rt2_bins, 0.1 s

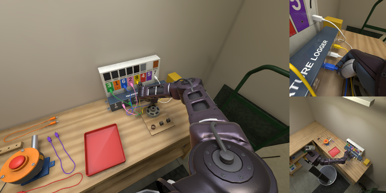R 540 -400 33, 47 -2 -88, -32 -93 -15, 0, tips 5 41 101, 14 44 105, 6 37 53, -8 36 47, -18 35 43. Base. Head -37 46. Camera 108 -24 639, 56 -43 -71, -60 -80 1

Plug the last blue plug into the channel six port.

0 126 128 127 128 128 128 255 128 128 128 128 128 128 128 128 128 128 128 128 128 128 128 128 128 128 128 128
